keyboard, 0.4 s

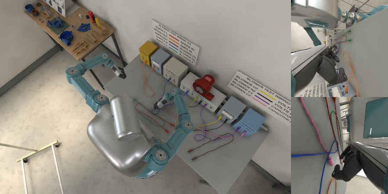R -47 1323 542, -49 77 41, -64 0 -77, 13, tips 17 27 106, 17 67 107, 6 44 74. L -298 1219 774, 60 77 23, -36 0 93, 13, tips 17 -27 107, 17 -67 108, 7 -44 74. Base. Camera 1358, -10 91 41, 99 11 0

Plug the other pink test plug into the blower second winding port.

R> d1 f28 L> x1
